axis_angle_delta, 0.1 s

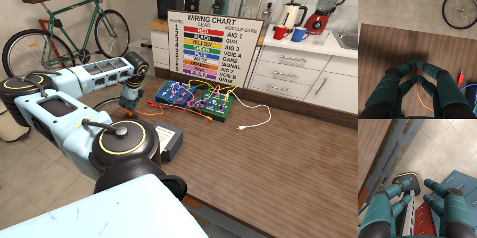R 396 -285 195, 0 0 -100, -23 -97 0, 25, tips 19 -20 131, 19 20 131, -19 20 131, -19 -20 131. L 107 681 76, -26 24 -94, 68 74 0, 0, tips 18 4 131, 19 -5 133, -19 -5 132, -19 5 132. Base. Head 66 44. Camera 84 76 534, 29 66 -69, 92 -40 0

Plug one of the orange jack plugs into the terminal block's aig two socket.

right position: 0.0 0.0 0.0; rotation: -0.49 0.87 -0.01 0.1; gripper: 2.5; thumb: 0.0 0.0 0.0; index: 0.0 0.1 0.0; middle: 0.0 0.0 0.0; ring: 0.0 0.0 0.0
left position: 1.8 -1.7 -2.8; rotation: -0.42 -0.90 -0.06 0.5; thumb: 0.0 -2.5 -1.7; index: 0.0 3.9 -3.1; middle: 0.0 3.7 -2.9; ring: 0.0 -3.7 -2.8
base: 0.0 0.0 0.0
head: -0.1 0.0
